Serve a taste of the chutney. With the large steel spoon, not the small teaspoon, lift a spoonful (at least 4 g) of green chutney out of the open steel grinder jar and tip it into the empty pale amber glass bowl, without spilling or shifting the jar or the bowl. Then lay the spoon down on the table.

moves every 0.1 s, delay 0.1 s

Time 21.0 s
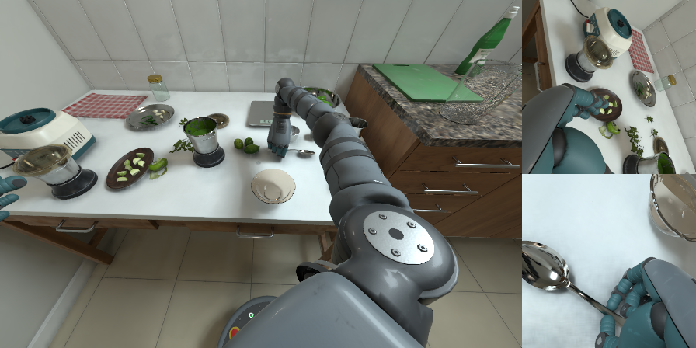C548 R520612379503597523485524404000t517536607i518557608m506543575r490540566l479539560e539556332 L415544286538523590589464472096t515512623i521394624m504394625r487393622l472396602e401570192

Rt501503497i501495497m500500499r500500499l500500499
Rt502509494i502490494m500500497r500500497l501500497
R502505501t502514491i503487491m500500497
Ri502489494m500500497r500500497l501501497
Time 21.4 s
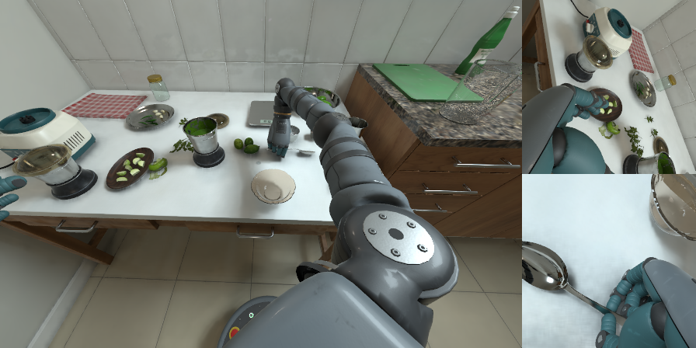C548 R520612379503597524485524404000t518537605i519554606m506543573r490540565l479539558e539556332 L415544286538523590589464472096t515512623i521394624m504394625r487393622l472396602e401570191

R501504500t502513493m500500497r500500497
Ri502490496m500500497l500500498
R503505500m500500497r500500497l500500498
Rt502513493i502490495m500500497l500500498
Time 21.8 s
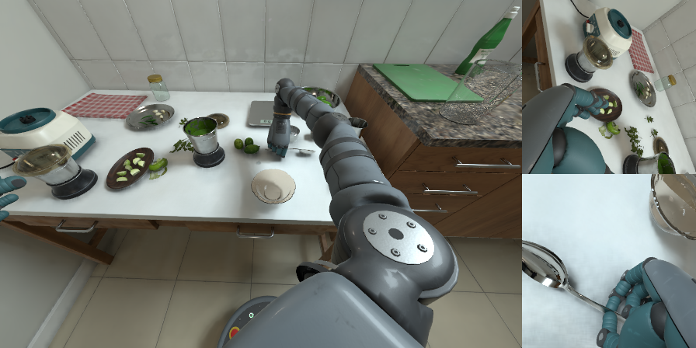C548 R520612379503597524485524404000t518540604i520552605m506543569r490540561l479540555e539556332 L415544286538523590589464472096t515512623i521394624m504394625r487393622l472396602e401570191

hold
Rm500500497r500501498l500501498
hold
hold
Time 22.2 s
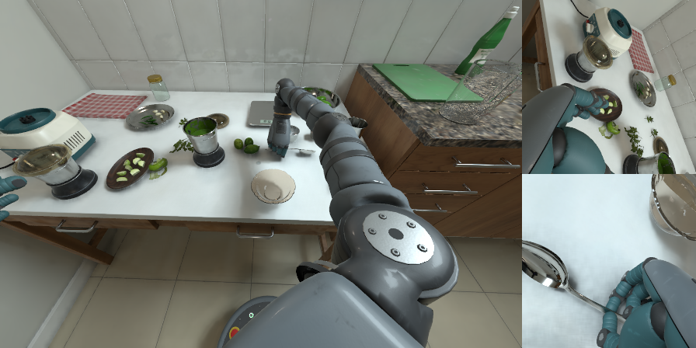C548 R520612379503597524485524404000t517540604i519552605m506544565r490541558l479540552e539556332 L415544286538523590589464472096t515512623i521394624m504394625r487393622l472396602e401570192

R501497500m500501498r500501499l500501499
R501493500
R500486499t503514492i503488493m500501499r499501499
R498478498501500501500
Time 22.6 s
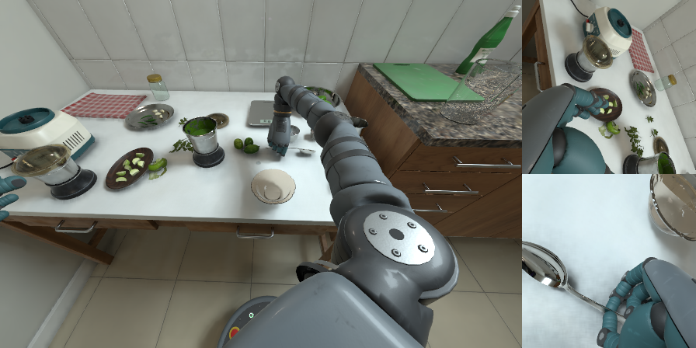C549 R522606376504597524485524404000t518540605i519552606m506544563r490542557l478541551e541551329 L416539283538523590589464472096t515512623i521394624m504394625r487393622l472396602e402565189

R492470495503499503500
R485465493504498505500r500501499
R479464491505497506500
R472464491507496508500
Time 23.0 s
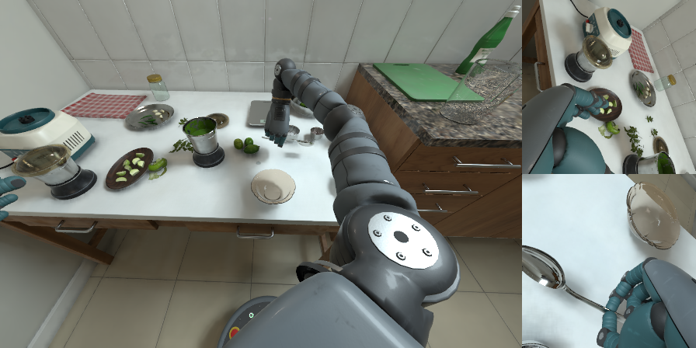C549 R518594375499596528486527405000t518540605i519552606m506545563r490542556l478542551e545547328 L416538283538523590589464472096t515512623i521394624m504394625r487393622l472396602e402565189

R468465489508495510500
R466466489508495510500
R466466489508495510500
R466466489508495511500
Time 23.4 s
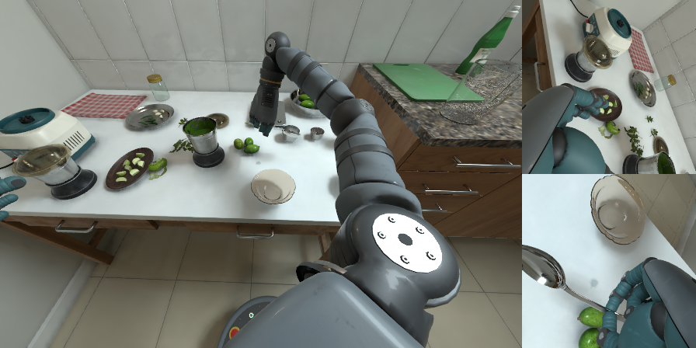C549 R504578372484591538488537408000t518540605i519552606m506545563r490543556l478542551e548543328 L416539283538523590589464472096t515512623i521394624m504394625r487393622l472396602e402565189

R466465489508495511500
R466466489508495510500
R466466489508495510500
R466466489508495511500
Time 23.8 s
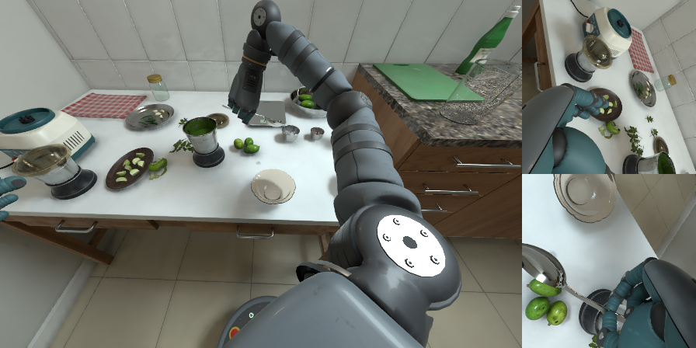C549 R486561367465580548488547413000t518540605i519552606m506545563r490543556l478542551e545540328 L416539283538523590589464472096t515512623i521394624m504394625r487393622l472396602e402565189

R466469489508494511500
R466473490508494511500
R464479490509495511500
R463486489509495511500
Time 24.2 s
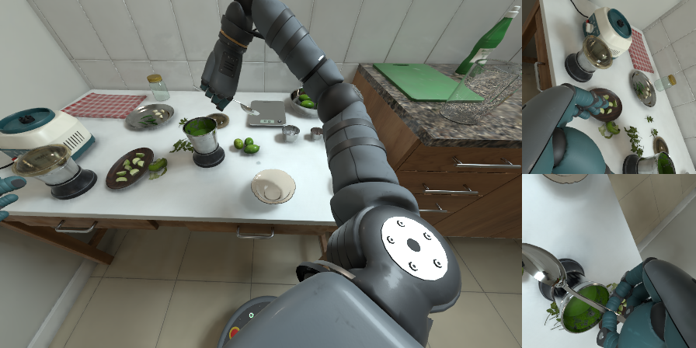C549 R472549364451569553487554417000t518540605i519552606m506545563r490543556l478542551e539536329 L416539283538523590589464472096t515512623i521394624m504394625r487393622l472396602e402565189

R463494489509494511500
R462500489509494512500
R462502489510494512500
R463503489510494512500
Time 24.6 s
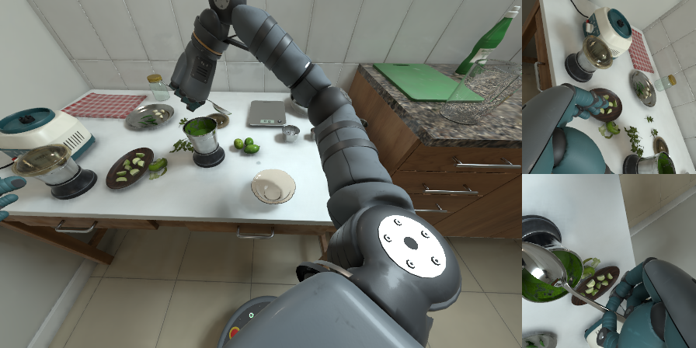C549 R452545359434549557483564425000t518540605i519552606m506545563r490543556l478542551e535538329 L416539283538523590589464472096t515512623i521394624m504394625r487393622l472396602e402565189

R467503491508495511500
R472502492506496509500
R481501494505497506500
R489501496503498504500
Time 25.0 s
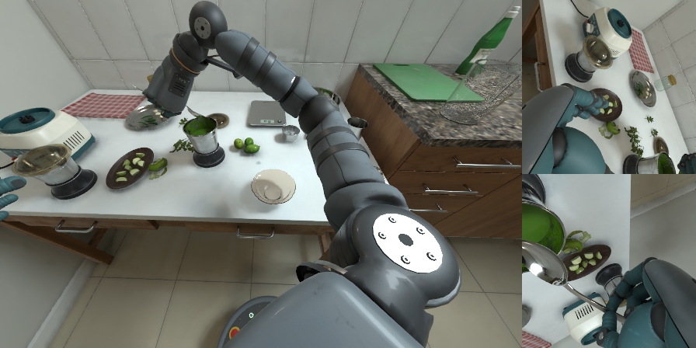C549 R437545356424532557478569431000t518540605i519552606m506545563r490543556l478542551e531543330 L416539283538523590589464472096t515512623i521394624m504394625r487393622l472396602e402565189

R496500498502499502500
R500500499
hold
hold
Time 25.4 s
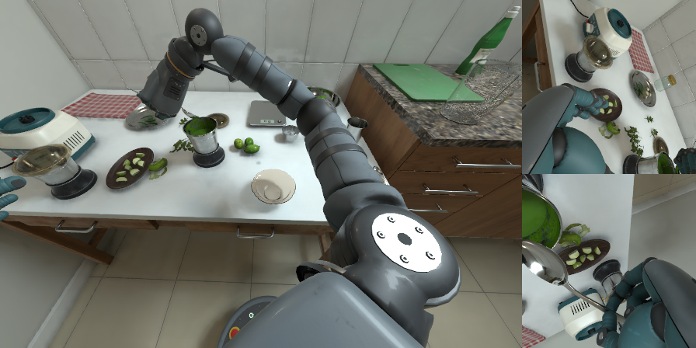C549 R435546355423529556477571433000t518540605i519552606m506545563r490543556l478542551e530544330 L416539283538523590589464472096t515512623i521394624m504394625r487393622l472396602e402565189

hold
hold
R502500500
hold
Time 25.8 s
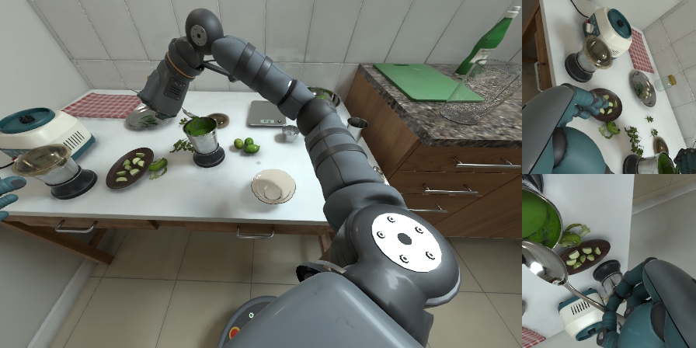C549 R435546356423529556477571433000t518540605i519552606m506545563r490543556l478542551e530544330 L416539283538523590589464472096t515512623i521394624m504394625r487393622l472396602e402565189

R501500500
hold
hold
R504498500500499510500
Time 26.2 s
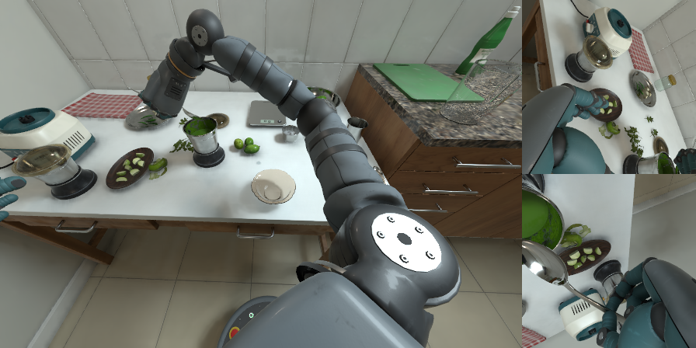C549 R435546356423529556477571433000t518540605i519552606m506545563r490543556l478542551e530544330 L416539283538523590589464472096t515512623i521394624m504394625r487393622l472396602e402565189

R507498502499498520500
R509504505495499519500
R509511506491500514500
R508519506491500511500
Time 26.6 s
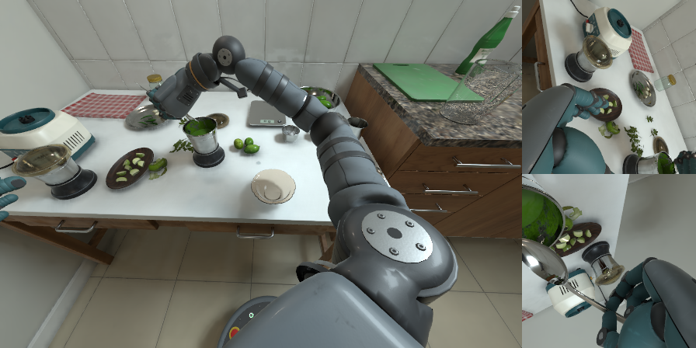C549 R438546358417513554463560429000t518540605i519552606m506545563r490543556l478542551e539551329 L416539283538523590589464472096t515512623i521394624m504394625r487393622l472396602e402565189

R508525506493500509500
R507529505495500506500
R506529503
R504525502501500499500
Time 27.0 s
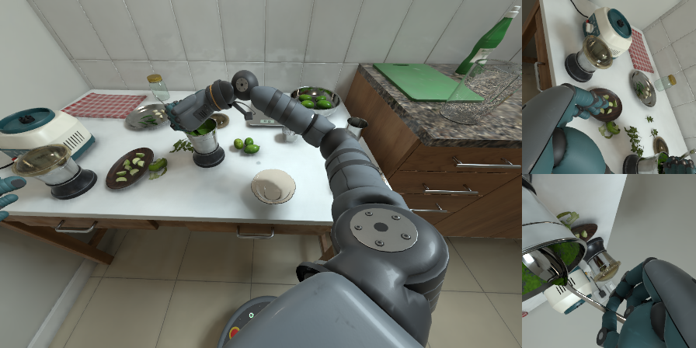C549 R440556360416509553457548424000t518540605i519552606m506545563r490543556l478542551e546559326 L416539283538523590589464472096t515512623i521394624m504394625r487393622l472396602e402565189

R503521501504500496500
R502516501506500493500
R502510500508500492500
R501505500509500491500
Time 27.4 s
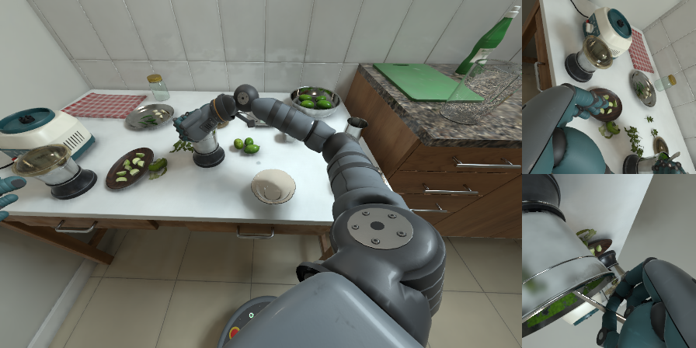C549 R442566361416511554460556427000t518540605i519552606m506545563r490543556l478542551e548561326 L416539283538523590589464472096t515512623i521394624m504394625r487393622l472396602e402565189

R501502499510500490500
R499500497512500489500
R497498495513501488500
R495496493514501487500
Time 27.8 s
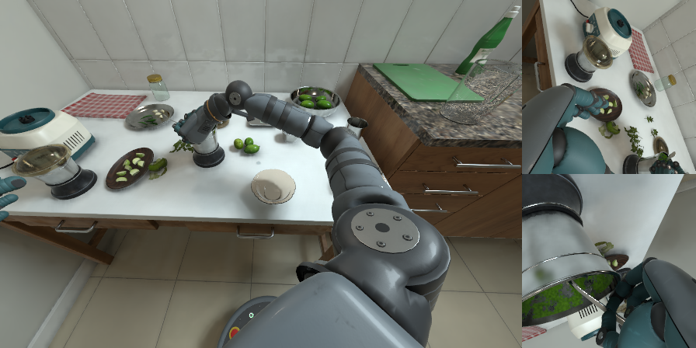C549 R442568361419514556470573438000t519540605i519552606m506545563r490543556l478542551e546558327 L416539283538523590589464472096t515512623i521394624m504394625r487393622l472396602e402565189

R494495493515500486500
R493495492516500486500
R493495492516501486500
R494495492516500486500
